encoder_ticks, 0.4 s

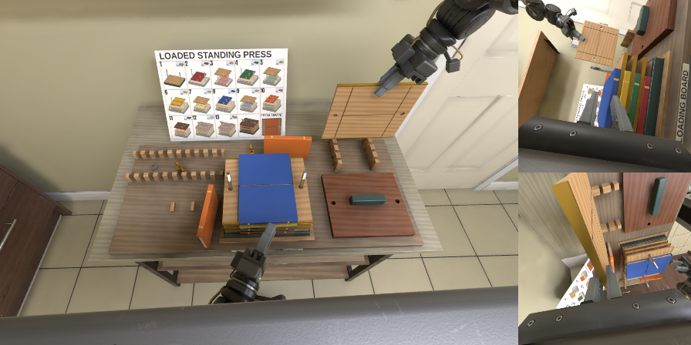R joints 102 37 -116 58 -65 43 29, 642 -345 289, 1 47 -88, -100 2 0, 8. L joints 7 15 -98 108 69 -5 -90, 331 -43 139, 87 -49 0, 0 0 -100, 24. Torso joints 860. Base. Camera 120 -4 722, 55 -3 -84, -6 -100 0
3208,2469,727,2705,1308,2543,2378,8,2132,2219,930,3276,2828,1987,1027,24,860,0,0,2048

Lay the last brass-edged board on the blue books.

3207,2482,743,2731,1311,2521,2391,0,2132,2228,928,3291,2825,1981,1023,24,860,0,0,2048
